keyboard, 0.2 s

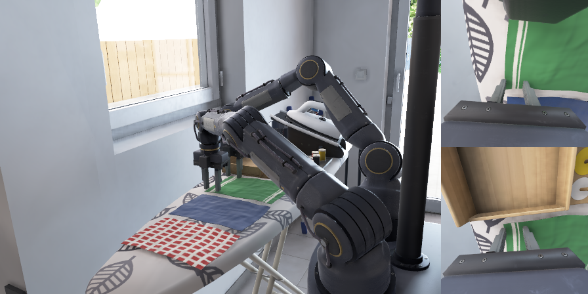R 25 459 1314, -1 100 0, 84 1 -54, 36. L -50 460 1200, 0 100 0, 84 0 -54, 36. Base. Camera 1399, -1 26 96, 100 5 0

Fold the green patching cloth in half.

R> d1 f5 L> f5
